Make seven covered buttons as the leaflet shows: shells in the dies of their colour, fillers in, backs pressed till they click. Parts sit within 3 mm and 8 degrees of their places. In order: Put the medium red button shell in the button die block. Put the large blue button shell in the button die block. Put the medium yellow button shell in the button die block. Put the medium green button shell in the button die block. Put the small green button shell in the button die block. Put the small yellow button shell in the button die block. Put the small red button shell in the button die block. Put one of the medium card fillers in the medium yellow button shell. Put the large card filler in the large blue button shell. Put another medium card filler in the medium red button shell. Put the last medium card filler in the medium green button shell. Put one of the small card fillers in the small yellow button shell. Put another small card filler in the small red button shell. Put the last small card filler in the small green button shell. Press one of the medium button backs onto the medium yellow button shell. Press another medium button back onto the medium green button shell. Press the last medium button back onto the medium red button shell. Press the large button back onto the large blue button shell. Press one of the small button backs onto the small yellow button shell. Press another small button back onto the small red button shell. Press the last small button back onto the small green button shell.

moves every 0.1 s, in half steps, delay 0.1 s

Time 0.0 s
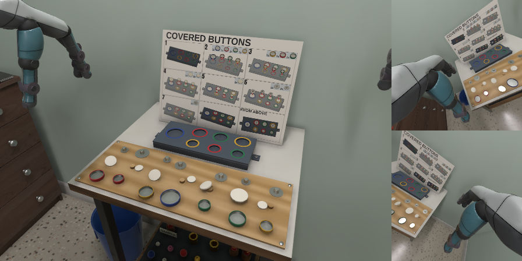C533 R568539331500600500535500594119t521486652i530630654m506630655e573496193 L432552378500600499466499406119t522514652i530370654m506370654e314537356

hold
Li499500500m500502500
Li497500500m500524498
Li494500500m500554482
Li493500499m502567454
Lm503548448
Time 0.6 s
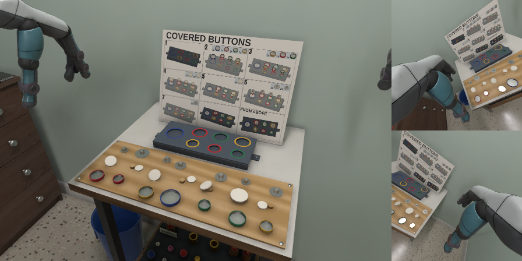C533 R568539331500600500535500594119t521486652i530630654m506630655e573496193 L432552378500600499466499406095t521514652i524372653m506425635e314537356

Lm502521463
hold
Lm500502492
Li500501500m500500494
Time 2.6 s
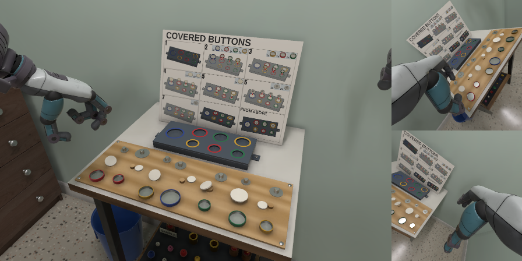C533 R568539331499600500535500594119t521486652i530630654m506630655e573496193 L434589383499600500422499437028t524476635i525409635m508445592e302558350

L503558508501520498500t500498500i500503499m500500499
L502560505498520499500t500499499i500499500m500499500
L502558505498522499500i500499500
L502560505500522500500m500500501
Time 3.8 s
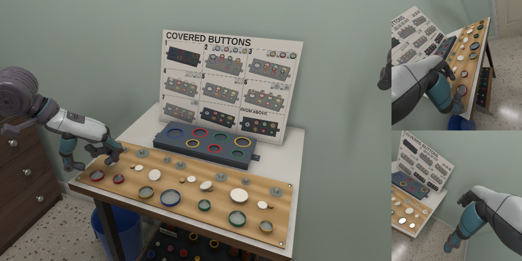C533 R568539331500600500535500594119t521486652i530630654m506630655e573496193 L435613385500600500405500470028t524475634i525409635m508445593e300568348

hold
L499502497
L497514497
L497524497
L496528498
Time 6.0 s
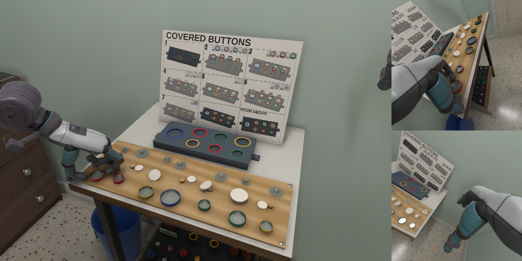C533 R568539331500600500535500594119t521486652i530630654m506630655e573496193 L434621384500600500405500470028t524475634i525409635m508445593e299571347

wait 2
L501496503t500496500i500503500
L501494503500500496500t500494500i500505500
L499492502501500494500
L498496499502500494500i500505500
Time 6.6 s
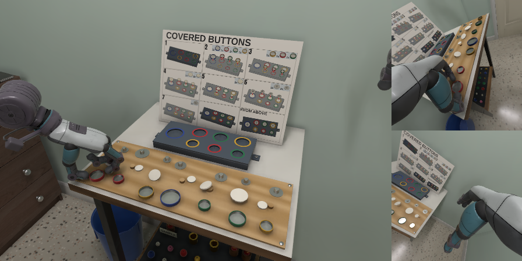C533 R568539331499600500535500594119t521486652i530630654m506630655e573496193 L434620385502600500405502470021t524470634i525413635m508445593e299571346

L500496500502500496500t500498500i500505500
Li500505500
L500500500t500498500i500505500
Li500501500
Lt500499499i500502499m500500499
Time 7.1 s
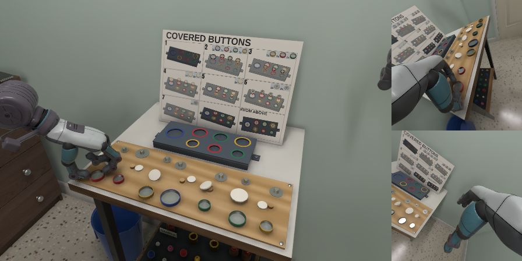C533 R568539331500600500535500594119t521486652i530630654m506630655e573496193 L434619385504600500405504470016t524469634i526418636m508446593e298571346

Lt501498498i501503498m500500496
L500500500
L500488500500504500500t501497499i501505499m500500496
L501470503500508500500t500496499m501500496
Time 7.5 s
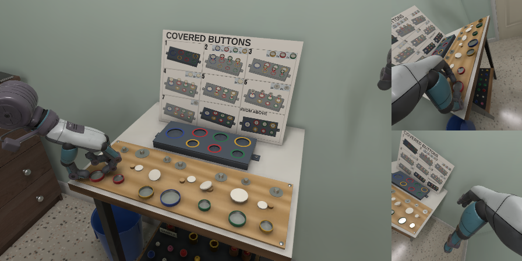C533 R568539331500600500535500594119t521486652i530630654m506630655e573496193 L434619384504600500405504470016t525468633i526418635m508445589e298571346

L509448508500510500500m501500496
L523438517500512500500m500500496
L553450534500514500500e557486544
L580474552500514500500m500500496e584494558
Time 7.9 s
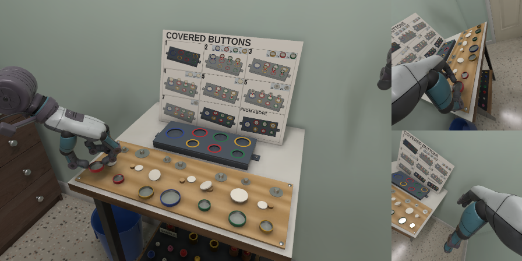C533 R568539331500600500535500594119t521486652i530630654m506630655e573496193 L437609387504600500403504477016t524468634i526418636m509445584e304568351

L595490562500514500500
L597498563500514500500m500500496
L598500561500514500500
L598500561500514500500m500499498
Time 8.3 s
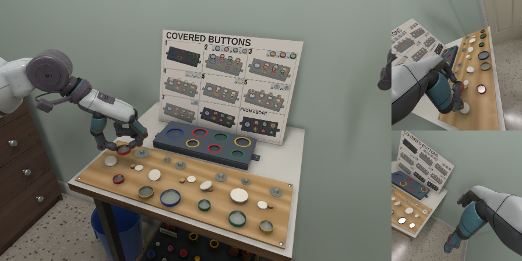C533 R568539331500600500535500594119t521486652i530630654m506630655e573496193 L456607399504600499401504488016t524468634i526418636m509445580e326570362

L598500561503514499500e612500539
L596502561503512499500e612496533
L595500562503512499500e616496528
L595500562501512498500e623500522
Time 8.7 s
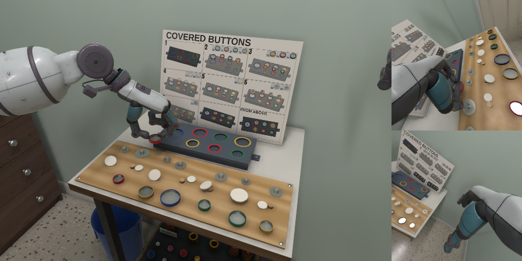C533 R568539331500600500535500594119t521486652i530630654m506630655e573496193 L476607411504600498400504497016t524468634i526418636m509444579e349570370

L597500563503514499500e630496516
L596502561503514499500e633494509
L585510551502514501500e624498501
L567520542502512501500e606498497
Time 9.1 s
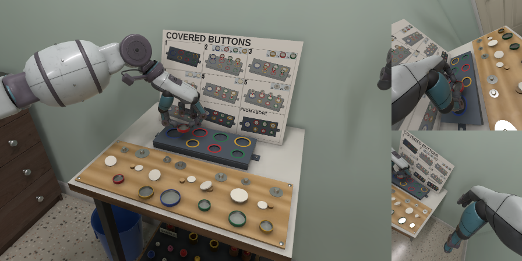C533 R568539331500600500535500594119t521486652i530630654m506630655e573496193 L495607424504600497400505508016t524468634i526418636m509444579e376569372

L543526527503510499500
L522526516503506499500
L506520507
L501512503
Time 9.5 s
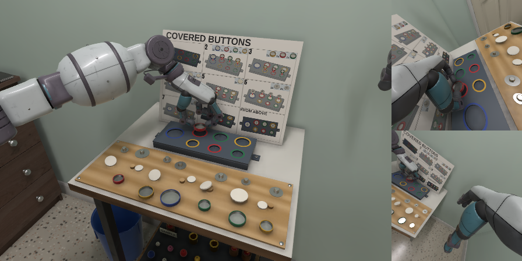C533 R568539331500600500535500594119t521486652i530630654m506630655e573496193 L503612429504600497401505514016t524468634i526418636m509444579e387570371

L499504502502500501500
L500502500
hold
hold
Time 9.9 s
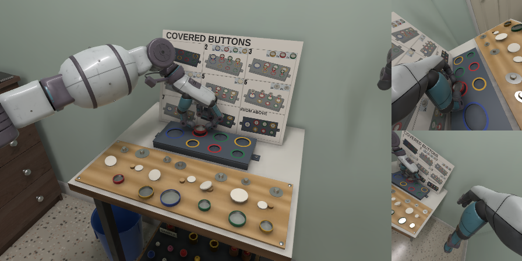C533 R568539331500600500535500594119t521486652i530630654m506630655e573496193 L504613429504600498401504514016t524468634i526418636m509444579e387570371

hold
L498504499503500497500
L498508499506500496500
L496512498506500496500
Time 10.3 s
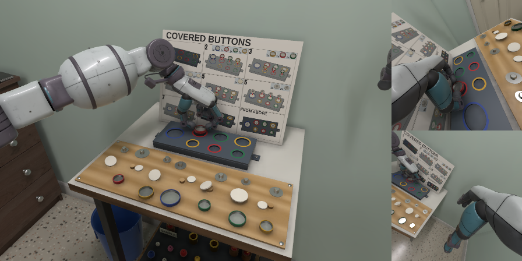C533 R568539331499600500535500594119t521486652i530630654m506630655e573496193 L503613429505600500401505514016t524468634i526418636m509444579e385571371

L499510497506500496500
L501508498
L502504501i501506497
hold
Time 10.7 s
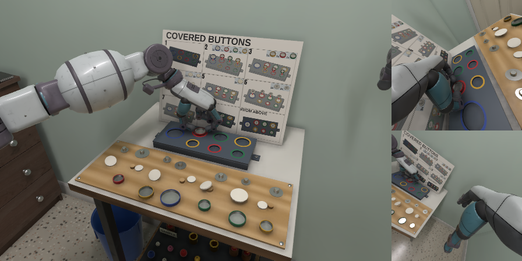C533 R568539331500600500535500594119t521486652i530630654m506630655e573496193 L503615429507600503401506514016t524468634i526418636m509444579e383573371

L500502500
hold
hold
L500500500500498500500t500498499i501504498
L500498500500494500500t500499500i500501500
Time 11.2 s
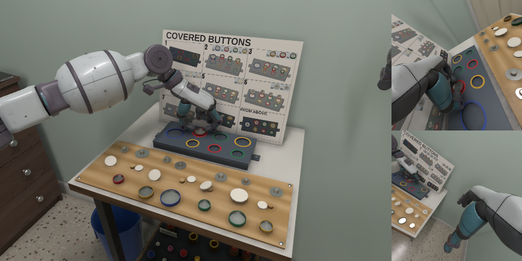C533 R568539331500600500535500594119t521486652i530630654m506630655e573496193 L503615429507600503401506514016t524468634i526418636m509444579e383573371

L498488499500492500500t500501500i500499500
L496474494500492500500
L489466476498492499500t500502500i500498500
L484466452497490501500t500504500i499495500m500501506e446482503
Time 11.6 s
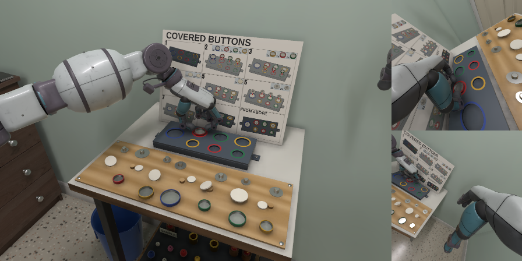C533 R568539331499600500535500594119t521486652i530630654m506630655e573496193 L503612428507600503401506509018t524469634i526417636m509444579e379572372

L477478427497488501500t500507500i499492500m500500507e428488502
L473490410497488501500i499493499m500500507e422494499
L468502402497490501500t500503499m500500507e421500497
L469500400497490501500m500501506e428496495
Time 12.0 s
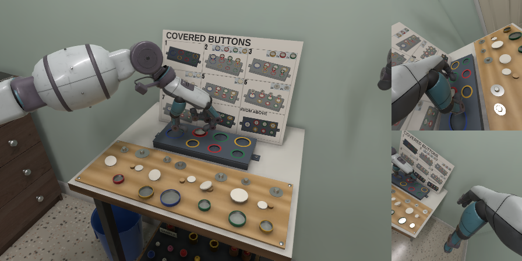C533 R568539331499600500535500594119t521486652i530630654m506630655e573496193 L498608413506600503400505501028t524476634i525409635m509445586e364570372

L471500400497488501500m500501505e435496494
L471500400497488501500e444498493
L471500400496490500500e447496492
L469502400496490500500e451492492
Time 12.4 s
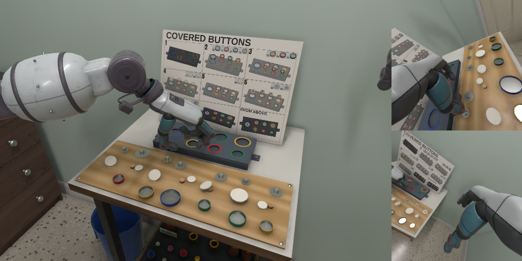C533 R568539331499600500535500594119t521486652i530630654m506630655e573496193 L492608392505600502400505492028t524476633i525409635m509446592e351569370

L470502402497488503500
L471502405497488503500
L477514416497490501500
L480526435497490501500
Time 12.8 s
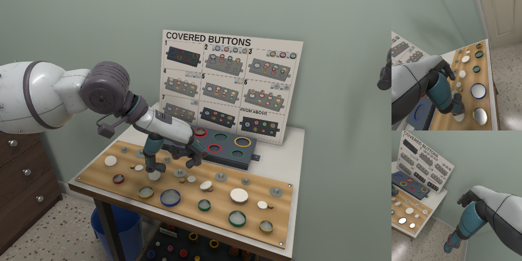C533 R568539331499600500535500594119t521486652i530630654m506630655e573496193 L486609372504600501401504484028t524476633i525409635m509446592e343568369

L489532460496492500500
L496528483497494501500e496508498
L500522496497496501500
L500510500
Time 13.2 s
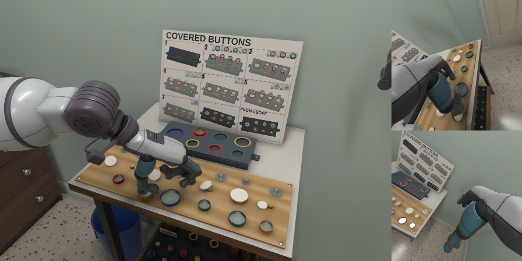C533 R568539331500600500535500594119t521486652i530630654m506630655e573496193 L484615365503600500402503478028t524476633i525409635m509446592e342571368

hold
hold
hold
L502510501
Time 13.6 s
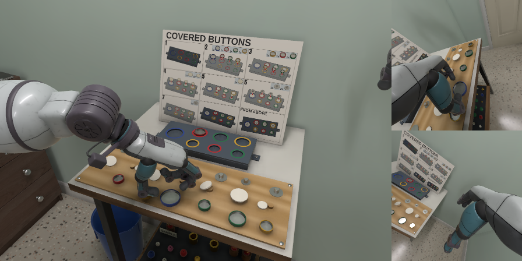C533 R568539331500600500535500594119t521486652i530630654m506630655e573496193 L483615365503600499403503478028t524476633i525409635m509446592e342571368

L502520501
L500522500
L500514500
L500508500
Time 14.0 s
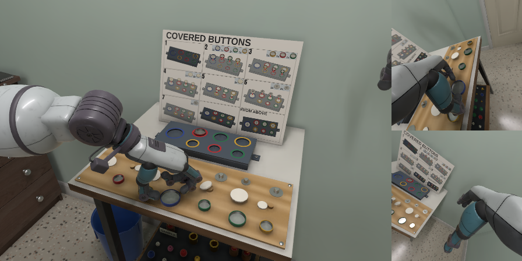C533 R568539331500600500535500594119t521486652i530630654m506630655e573496193 L484619365503600499403503478028t524476633i525409635m509446592e342573368

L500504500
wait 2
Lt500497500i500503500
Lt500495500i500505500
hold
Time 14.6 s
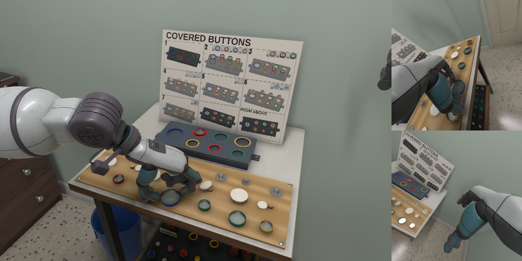C533 R568539331500600500535500594119t521486652i530630654m506630655e573496193 L484619365503600499403503478024t524473633i525411635m509446592e342573368

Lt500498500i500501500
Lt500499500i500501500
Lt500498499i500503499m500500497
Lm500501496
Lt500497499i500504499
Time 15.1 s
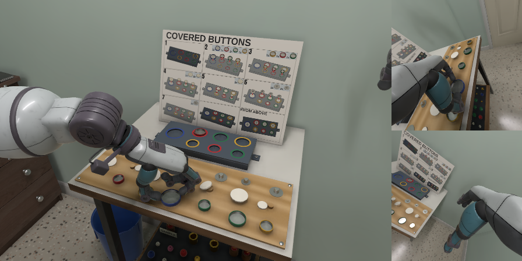C533 R568539331500600500535500594119t521486652i530630654m506630655e573496193 L484619365503600499403503478023t524472633i525412635m509446590e342573368

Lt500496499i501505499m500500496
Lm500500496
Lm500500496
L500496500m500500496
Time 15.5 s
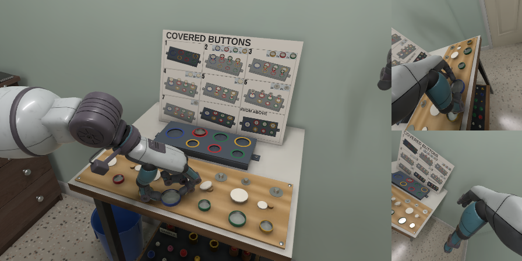C533 R568539331500600500535500594119t521486652i530630654m506630655e573496193 L484619365503600499403503478023t524472633i525412635m509447585e342573368

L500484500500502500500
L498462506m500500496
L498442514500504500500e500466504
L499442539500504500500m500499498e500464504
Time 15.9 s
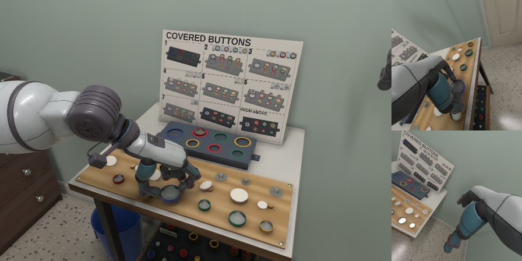C533 R568539331500600500535500594119t521486652i530630654m506630655e573496193 L483613366503600500402503479023t524472633i525412635m509446581e342570368

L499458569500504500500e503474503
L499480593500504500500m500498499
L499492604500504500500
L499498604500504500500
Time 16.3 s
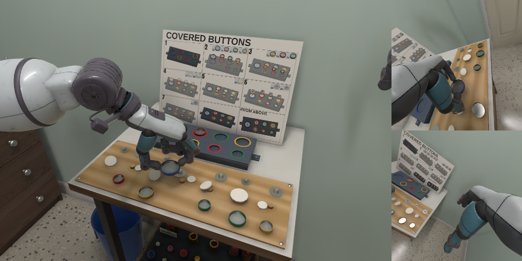C533 R568539331500600500535500594119t521486652i530630654m506630655e573496193 L483607383503600499402503483024t524472633i525412635m509445579e343567369

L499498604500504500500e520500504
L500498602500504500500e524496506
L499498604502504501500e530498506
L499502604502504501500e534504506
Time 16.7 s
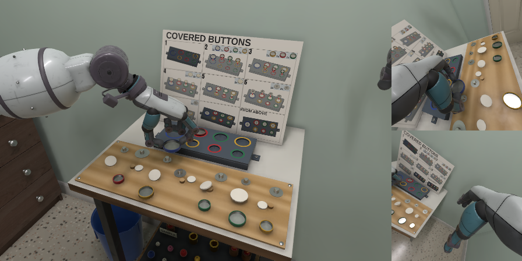C533 R568539331500600500535500594119t521486652i530630654m506630655e573496193 L483606404503600499401503486024t524472633i525412635m509444579e348567370

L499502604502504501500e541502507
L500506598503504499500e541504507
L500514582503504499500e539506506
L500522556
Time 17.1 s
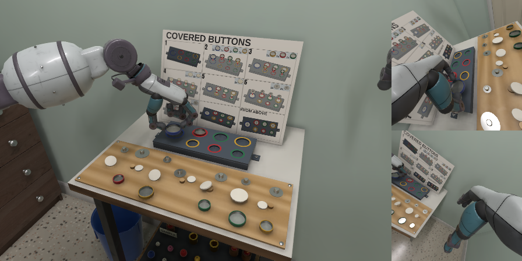C533 R568539331500600500535500594119t521486652i530630654m506630655e573496193 L483608424503600499401503489024t524472633i525412635m509444579e357568371

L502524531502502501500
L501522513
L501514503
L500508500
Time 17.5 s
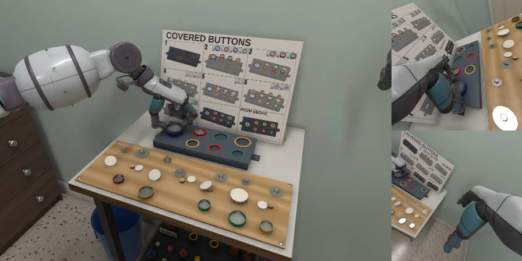C533 R568539331500600500535500594119t521486652i530630654m506630655e573496193 L483612428503600499401503490024t524472633i525412635m509444579e359570371

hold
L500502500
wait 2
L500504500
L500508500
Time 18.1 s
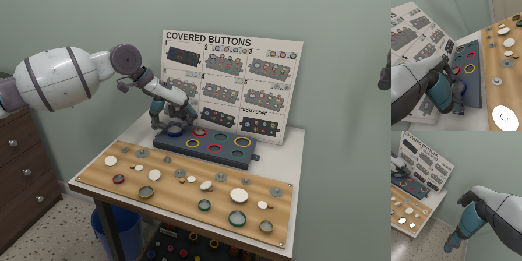C533 R568539331500600500535500594119t521486652i530630654m506630655e573496193 L483613428503600500401503490024t524472633i525412635m509444579e359571371

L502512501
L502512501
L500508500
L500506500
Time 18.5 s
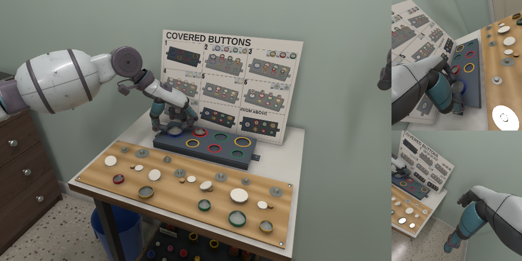C533 R568539331500600500535500594119t521486652i530630654m506630655e573496193 L483615428503600499401503490024t524472633i525412635m509444579e359572371

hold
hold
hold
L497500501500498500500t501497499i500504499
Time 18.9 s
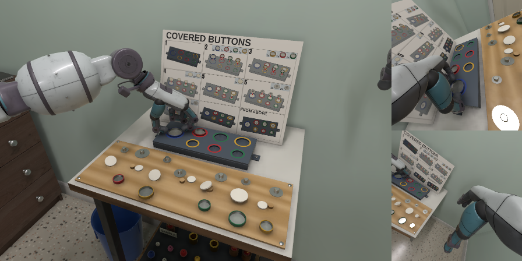C533 R568539331500600500535500594119t521486652i530630654m506630655e573496193 L483615428503600499401503490024t524472633i525412635m509444579e359572371

L497496501500494500500t500499500i500501500
L498486499t500501500i500499500
L499474493500496500500
L493466471t500502500i500498500
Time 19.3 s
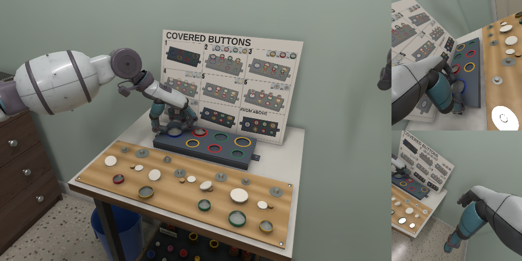C533 R568539331500600500535500594119t521486652i530630654m506630655e573496193 L483614428503600500401503487024t524473633i525412635m509444579e358571371

L486466446500496500500t500503500i500497500m500501506e456480496
L478478419m500502509e439484491
L474492402500496500500m500502509e431492488
L472500392m500500507e428496485
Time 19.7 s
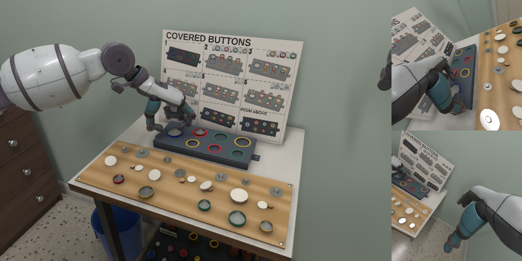C533 R568539331499600500535500594119t521486652i530630654m506630655e573496193 L480608416503600500401503485028t524476633i525409635m509446586e347568369

L473502391498496499500m500499505
L474500393
L475502391498496499500
L474502393e452496484
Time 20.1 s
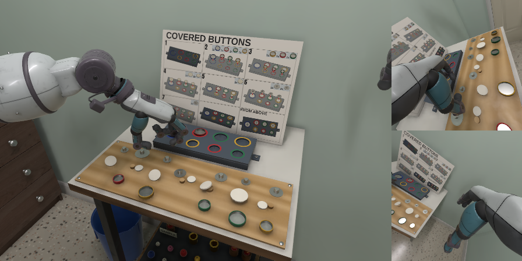C533 R568539331499600500535500594119t521486652i530630654m506630655e573496193 L474608394504600501402504482028t524476633i525408635m509446592e335568366

L473504395497498501500m500500501e456492486
L478514410497498501500
L483524428498496499500
L491530455
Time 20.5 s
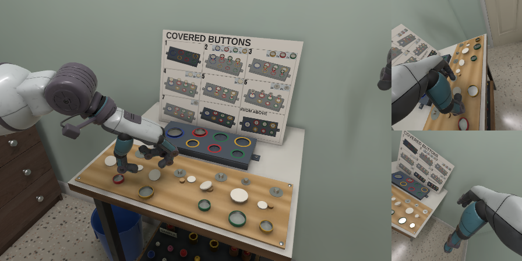C533 R568539331499600500535500594119t521486652i530630654m506630655e573496193 L469610374504600500402504479028t524476633i525408635m509446593e327568363

L495530481497498501500
L500522496
L503514499
L500506500500500500500
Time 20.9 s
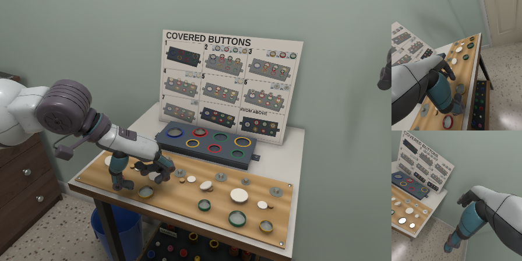C533 R568539331500600500535500594119t521486652i530630654m506630655e573496193 L468615369504600500403504478028t524476633i525408635m509446593e327571363

L500502500
hold
hold
L500510500t500497500i500504500
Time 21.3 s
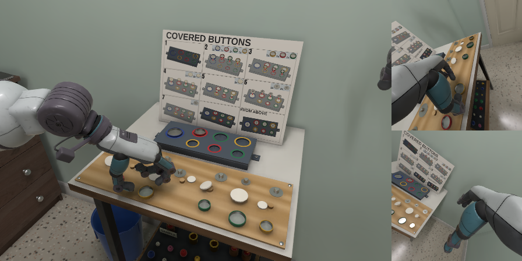C533 R568539331500600500535500594119t521486652i530630654m506630655e573496193 L468615369504600500403504478028t524476633i525408635m509446593e327571363

L500518500t500496500i500505500
L500520500t500495500i500505500
L500512500t500496500i501505500
L500506500t500497500i501505500
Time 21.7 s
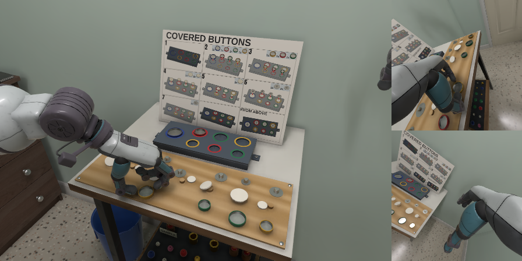C533 R568539331500600500535500594119t521486652i530630654m506630655e573496193 L469619369504600499403504478021t524471633i525414635m509446593e327573362

Lt500497500i501505500
L500502500i500505500
Li500502500
Lt500500499i500502499m500500499
Lt500498498i501503498m500500496
L500500500t500498499
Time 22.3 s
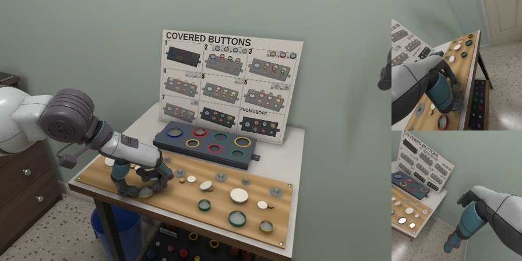C533 R568539331500600500535500594119t521486652i530630654m506630655e573496193 L469619369504600500403504478017t525469633i526418635m509445592e327573362

L500488500500502500500t500497499i501505499m500500496e499486502
L502470501500506500500t500496499m500500496
L508448508500508500500m500500496
L522438516500510500500i501506498m500500496
